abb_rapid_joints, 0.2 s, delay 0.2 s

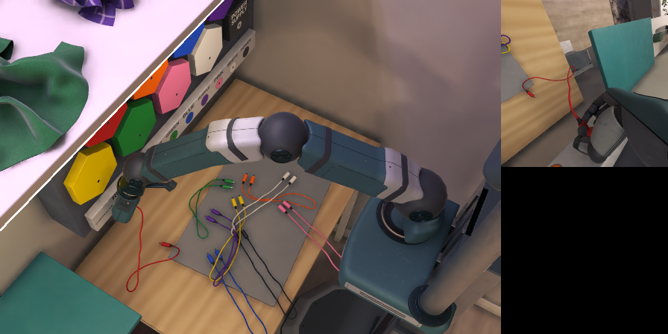R joints -24 57 68 31 -82, 705 256 297, 46 -44 -77, -1 86 -50, 2, tips 17 33 107, 19 54 109, 7 46 63. Torso joints 836. Base. Camera 94 682 1493, 27 -48 -83, -86 -51 1
MoveAbsJ [-24.3,56.9,68.2,31.1,-81.6], vmax, fine, tool0;
g_MoveTo 1.7;
Set_thumb [16.7,33.3,107.0];
Set_index [18.9,54.3,108.8];
Set_middle [6.6,45.5,62.6];
Set_torso [836.3];
Set_base [0.0,0.0,0.0];

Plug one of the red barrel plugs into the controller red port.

MoveAbsJ [-24.4,56.7,68.5,31.0,-81.5], vmax, fine, tool0;
g_MoveTo 0.0;
Set_thumb [16.6,43.4,102.8];
Set_index [22.9,37.2,94.7];
Set_middle [6.6,45.5,61.6];
Set_base [-0.2,0.0,0.0];
